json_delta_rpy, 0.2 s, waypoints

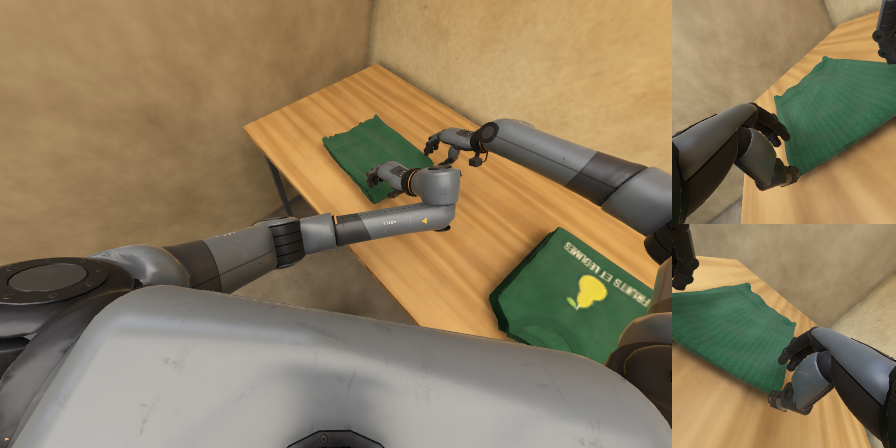R 689 -227 81, 13 13 -98, 71 68 18, 42, tips 17 17 123, 26 76 125, 6 76 125, -15 76 121. L 545 -72 80, 13 14 -98, -71 -68 -19, 41, tips 16 -18 123, 26 -76 125, 6 -76 124, -15 -76 121. Base. Head 9 62. Camera 113 10 622, 46 7 -88, 16 -99 0

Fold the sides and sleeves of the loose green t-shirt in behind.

{"right": {"position": {"x": 1.4, "y": 0.1, "z": -4.8}, "rotation": {"roll": 0.0, "pitch": 0.0, "yaw": 0.7}, "thumb": {"thumb_x": 0.1, "thumb_y": -0.1, "thumb_z": 0.0}, "index": {"index_x": 0.2, "index_y": 0.2, "index_z": 0.0}, "middle": {"middle_x": 0.0, "middle_y": 0.1, "middle_z": 0.0}, "ring": {"ring_x": -0.2, "ring_y": 0.0, "ring_z": 0.0}}, "left": {"position": {"x": 1.7, "y": -0.4, "z": -4.8}, "rotation": {"roll": 0.0, "pitch": 0.2, "yaw": -0.5}, "thumb": {"thumb_x": 0.1, "thumb_y": 0.2, "thumb_z": 0.0}, "index": {"index_x": 0.2, "index_y": 0.0, "index_z": 0.0}, "middle": {"middle_x": 0.0, "middle_y": -0.1, "middle_z": 0.0}, "ring": {"ring_x": -0.2, "ring_y": 0.0, "ring_z": 0.0}}, "base": {"forward": 0.4, "left": 0.0, "turn_left": 0.0}, "head": {"pan": 0.0, "tilt": -0.3}}
